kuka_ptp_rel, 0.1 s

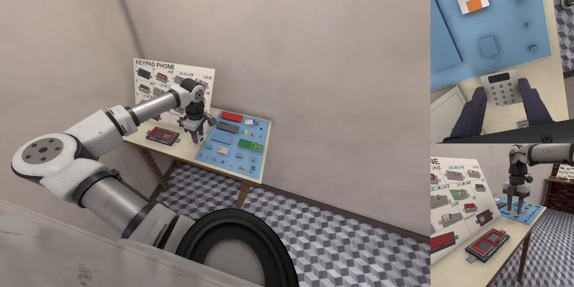R joints -84 101 89 112 79 87 70, 644 210 58, 0 0 -100, -99 15 0, 41. Torso joints 568. Camera 244 20 532, 62 17 -77, 27 -96 0

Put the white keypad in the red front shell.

PTP_REL {A1 -0.91, A2 -0.31, A3 0.27, A4 -2.66, A5 0.14, A6 0.30, A7 3.15}
GRIP(39.0)
